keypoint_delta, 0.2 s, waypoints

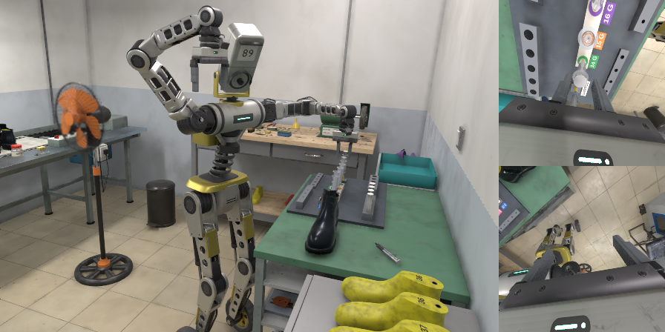R -121 107 1237, 0 100 0, -67 0 -74, 110. L 458 448 1736, 1 100 0, -94 0 35, 38. Base. Camera 624, 1 28 96, 100 -4 0

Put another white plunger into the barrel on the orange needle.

R500500500 L506486482501500500501500500
